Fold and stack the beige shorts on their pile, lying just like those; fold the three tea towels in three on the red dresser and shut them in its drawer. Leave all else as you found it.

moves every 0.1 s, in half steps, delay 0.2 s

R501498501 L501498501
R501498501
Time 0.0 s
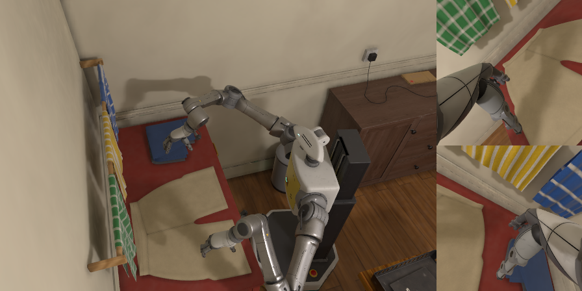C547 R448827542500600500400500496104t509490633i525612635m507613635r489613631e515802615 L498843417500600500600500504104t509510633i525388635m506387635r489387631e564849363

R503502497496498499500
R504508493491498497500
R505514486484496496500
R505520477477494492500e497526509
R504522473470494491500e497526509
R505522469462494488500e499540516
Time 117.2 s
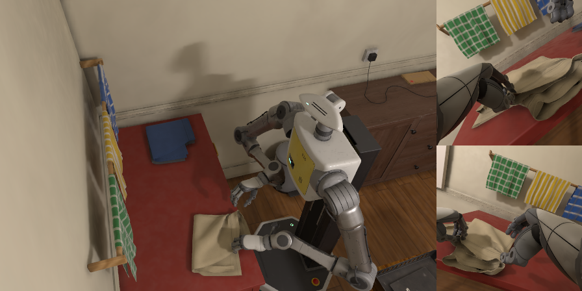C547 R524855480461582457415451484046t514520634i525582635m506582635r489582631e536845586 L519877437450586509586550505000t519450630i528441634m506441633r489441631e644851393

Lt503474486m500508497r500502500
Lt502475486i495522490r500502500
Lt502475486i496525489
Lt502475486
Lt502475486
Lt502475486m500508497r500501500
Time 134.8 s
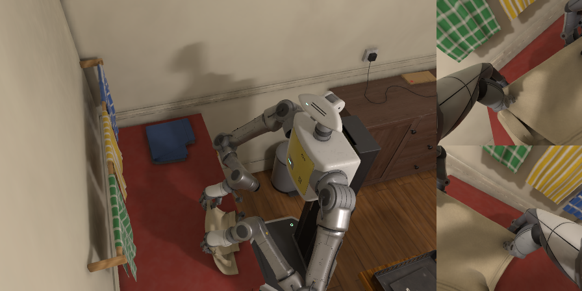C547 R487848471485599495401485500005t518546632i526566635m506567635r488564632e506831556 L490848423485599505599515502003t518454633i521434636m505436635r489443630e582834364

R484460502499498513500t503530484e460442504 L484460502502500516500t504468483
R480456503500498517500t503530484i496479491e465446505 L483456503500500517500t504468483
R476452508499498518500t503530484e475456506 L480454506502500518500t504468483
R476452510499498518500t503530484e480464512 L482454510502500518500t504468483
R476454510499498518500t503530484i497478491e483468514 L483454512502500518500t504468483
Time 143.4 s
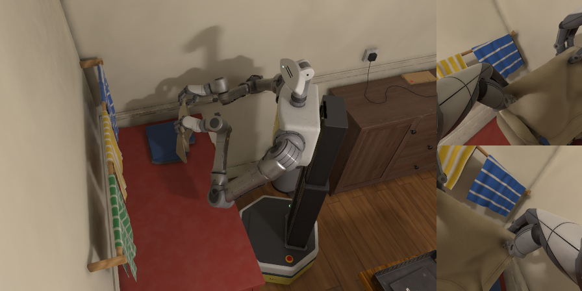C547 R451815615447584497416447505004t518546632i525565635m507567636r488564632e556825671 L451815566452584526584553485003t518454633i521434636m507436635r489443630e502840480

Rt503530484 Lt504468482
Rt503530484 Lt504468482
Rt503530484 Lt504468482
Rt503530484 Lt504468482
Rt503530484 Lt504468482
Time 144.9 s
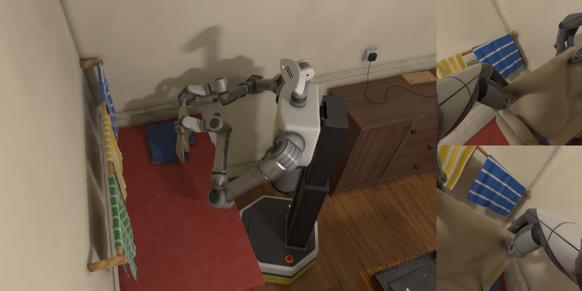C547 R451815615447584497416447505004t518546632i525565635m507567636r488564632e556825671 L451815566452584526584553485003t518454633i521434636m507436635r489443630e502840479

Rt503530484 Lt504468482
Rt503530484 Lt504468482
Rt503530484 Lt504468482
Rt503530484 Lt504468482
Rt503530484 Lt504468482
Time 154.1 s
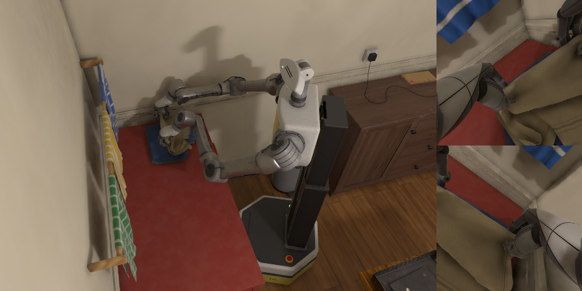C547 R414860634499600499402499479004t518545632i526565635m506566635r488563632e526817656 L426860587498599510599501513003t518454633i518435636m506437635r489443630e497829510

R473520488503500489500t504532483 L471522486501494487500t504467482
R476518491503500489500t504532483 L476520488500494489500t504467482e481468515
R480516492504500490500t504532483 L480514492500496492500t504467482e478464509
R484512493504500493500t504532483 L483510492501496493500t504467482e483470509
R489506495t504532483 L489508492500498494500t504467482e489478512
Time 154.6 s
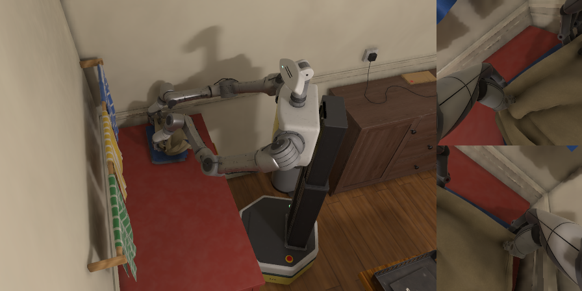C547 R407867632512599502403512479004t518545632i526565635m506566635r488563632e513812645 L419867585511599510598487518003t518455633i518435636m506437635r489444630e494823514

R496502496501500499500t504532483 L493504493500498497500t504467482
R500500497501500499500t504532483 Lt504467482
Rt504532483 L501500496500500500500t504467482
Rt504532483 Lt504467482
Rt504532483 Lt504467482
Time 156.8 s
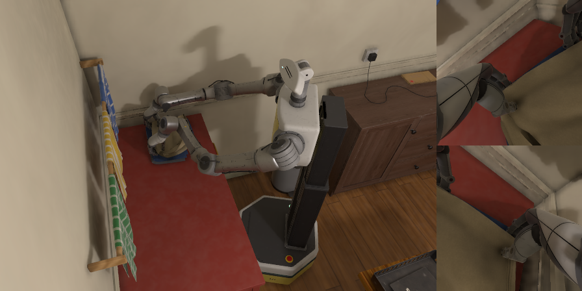C547 R402869628515599504404516479024t515529635i525569635m507569635r488570631e507809637 L414869581514599510597484520022t515470635i526431636m507433635r489433631e491819512

R483486489499498507500t499494499i500505500m500505500r500505500 L481486490499500507500t500500499i500497500m500496500r500495500
R481486490499500510500t500501500 L480486492499498510500t500497500r500498500
R481482490499500510500t500500501i500506500m500507500r500507500 L481484490499498510500t500502500i500495500m500494500r500494500
R483478489499500510500t500498500i500508500m500508500r500508500 L483480489499500510500t499506500i500493500m500492500r500493500
R488472489497500511500t499496500i500507500m500507500r500507500 L486474489497500511500t499509500i500491500m500490500r500490500
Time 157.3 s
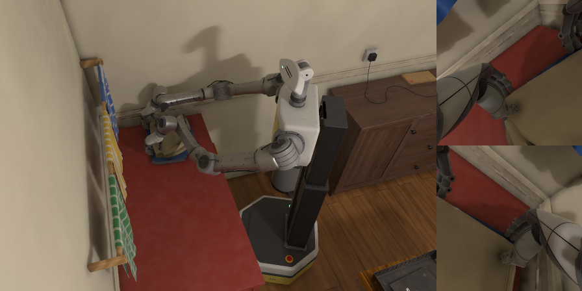C547 R397867626509600502403510479039t514520634i525575635m507575635r489576631e505808634 L409867579508599509597491520030t515473634i525427635m507427635r489426631e489818512

R493466490497500514500 L490468490497500511500i500493500m500493500r500493500
R500460492497500514500 L498460490497498514500
R507454490497500514500 L507454490497498514500
R514448488497500514500 L513450490497500514500
R518448490496500513500 L517450491497500511500e493498482
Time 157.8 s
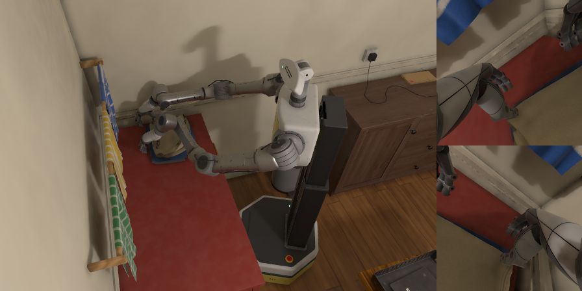C547 R393859624499600500402499479049t513518634i525583635m507583635r489584631e506808637 L405859577497600506598501521049t513482634i525417635m507416635r489416631e488817510

R514464494 L514466494499500507500
L507486496
R501496499500500500500
hold
R503498497
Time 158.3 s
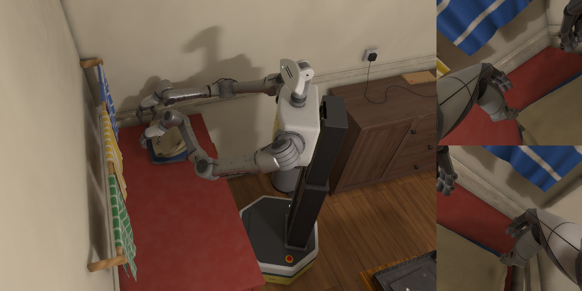C547 R395850623490599498403490479049t513518634i525583635m507583635r489584631e511811644 L407850576488599505597511521050t513482634i525417635m507416635r489416631e487818505

hold
hold
L503496500
hold
hold
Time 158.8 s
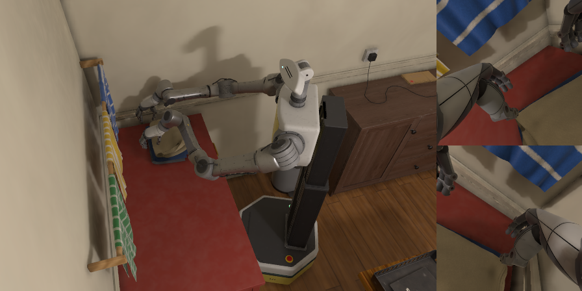C547 R395850623490599498403490479049t513518634i525583635m507583635r489584631e511811644 L407850576489599505597510521050t513482634i525417635m507416635r489416631e487818505

hold
L506496494499502501500
L508494489500506503500
L514490483501512501500
L519486477501516501500m500501500
L526484473500522503500
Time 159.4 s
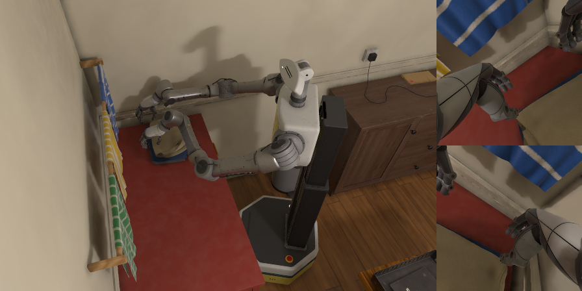C547 R395850623490599498403490479049t513518634i525583635m507583635r489584631e511811644 L408849575488599505597511519050t513482634i525417635m507416635r489416631e487819504

L532482467500526503500t500499500i500501500r500501500
L540484461500530503500
L546484461500534503500
L549486461500536503500e508512416
L552490461500536503500e511508416
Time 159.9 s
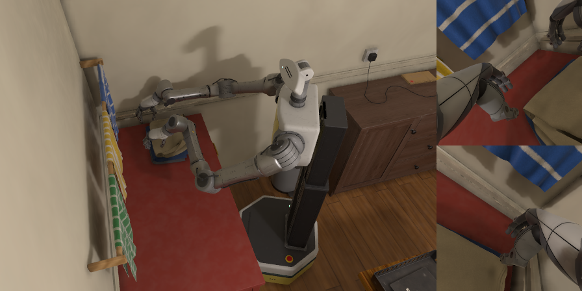C547 R395850623490599498403490479049t513518634i525583635m507583635r489584631e511811644 L415846568486599508599514498049t513482634i525417635m507417635r489416631e488825488

L552496461500534503500e515508420
L553498462500534503500e517506425
L557500463500534503500
L560502466499534501500
L564506468499534501500
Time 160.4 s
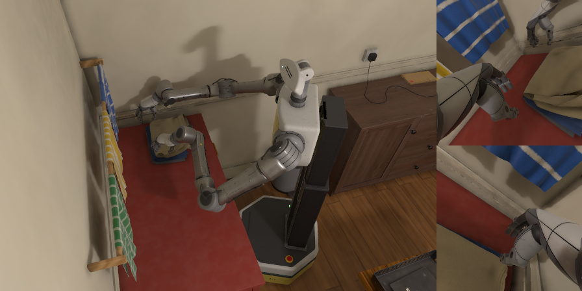C547 R395850622490599498403490479049t513518634i525583635m507583635r489584631e511811643 L428844558485598512593518467048t513481634i525417635m507417635r489417632e492828466

L566510469499532501500
L570512470499532501500
L572514472497532503500
L570518473499532501500e526488439
L565518476499528501500e523486444
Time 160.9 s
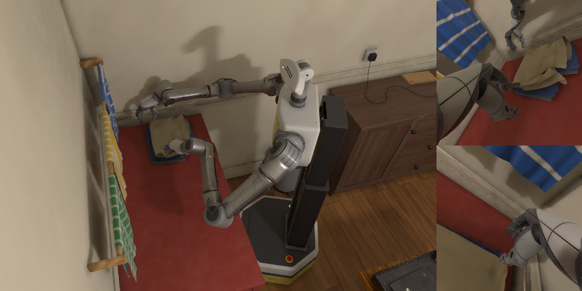C547 R395850622490599498403490479049t513518634i525583635m507583635r489584631e511811643 L445846550486598515577521440048t513481634i525417635m507417635r489417632e500829447

L555516480499522501500
L545514485499518499500
L531510491499514499500
L520506494500508500500
L511504497500504500500
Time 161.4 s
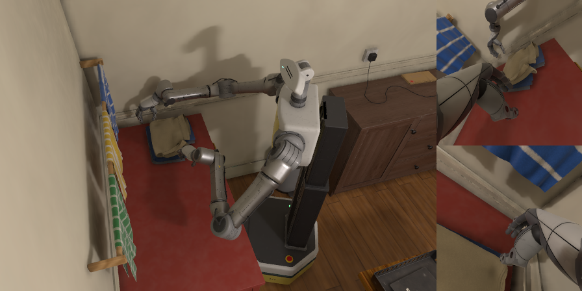C547 R395850622490599498403490479049t513518634i525583635m507583635r489584631e511811643 L461850544487598517561521424048t513481634i525417635m507417635r489417632e507827434

hold
hold
hold
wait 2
L500498500
hold
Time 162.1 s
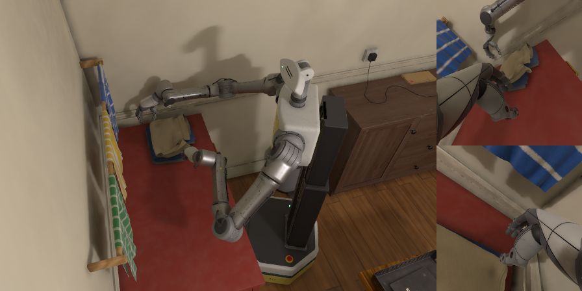C547 R395850622490599498403490479049t513518634i525583635m507583635r489584631e511811643 L464851544488598517558521421048t513481634i525417635m507417635r489417632e508827432

L501500501
hold
hold
R508494500499500501500
R516490498499500504500
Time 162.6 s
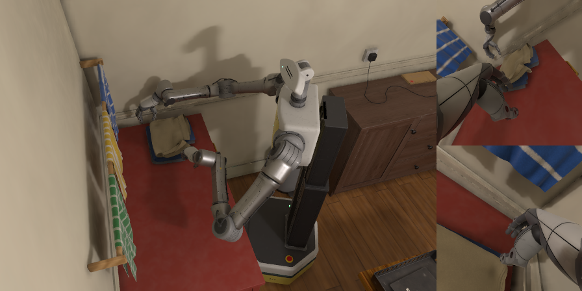C547 R395850622490599498403490479049t513518634i525583635m507583635r489584631e511811643 L463851544488598517558521421048t513481634i525417635m507417635r489417632e508827432

R527486498500502506500
R538484498499502507500
R549480495497502509500
R561478494497504511500
R568478493497504514500
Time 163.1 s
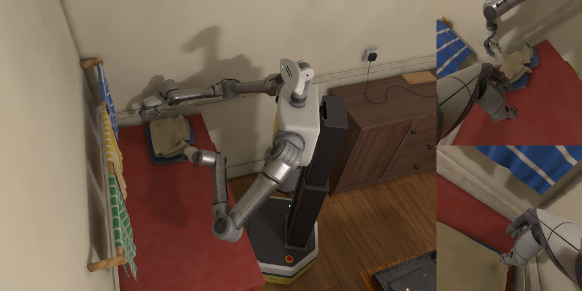C547 R401847622485599497403485480049t513518634i525583635m507583635r489584631e517814648 L463851544488598517558521421048t513481634i525417635m507417635r489417632e508827432

R573480493497504514500t500501500m500499500r500499500e564536534
R576484493497504514500
R576488493496504513500
R576494490496502513500
R575498491497502514500
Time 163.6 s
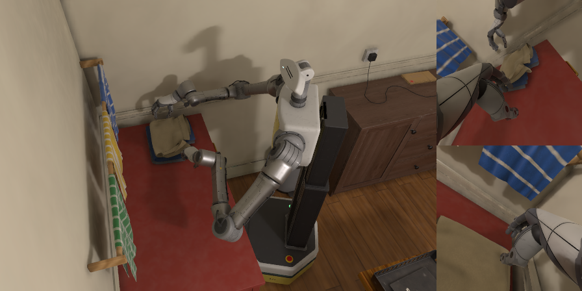C547 R419842620471596496405471485048t513519634i525583635m507583635r489583631e534825657 L463851544488598517558521421048t513481634i525417635m507417635r489417632e508827432

R575504491496502516500
R575508491498500517500
R576512490498498517500
R576516490498500517500
R576520490496500516500
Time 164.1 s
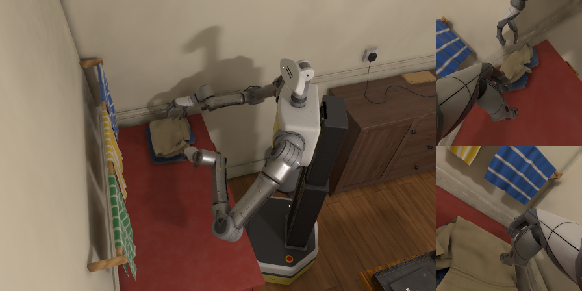C547 R438842618457590494411457487048t513519634i525583635m507583635r489583631e555837660 L463851544488598517558521421048t513481634i525417635m507417635r489417632e508827432

R575524489499500516500 L501498499
R569526489499500516500
R562528490497500514500
R552524492497498511500
R541520495500498508500
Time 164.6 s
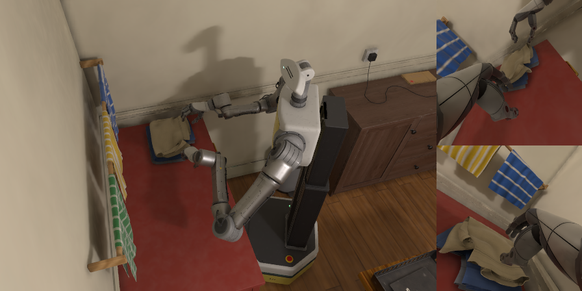C547 R457847616444583492418444489048t513519634i525583635m507583635r489583631e580848654 L463851544488598517558521421048t513481634i525417635m507417635r489417632e508827432

R528516497500500506500
R520510497499500504500
R511504497
hold
hold
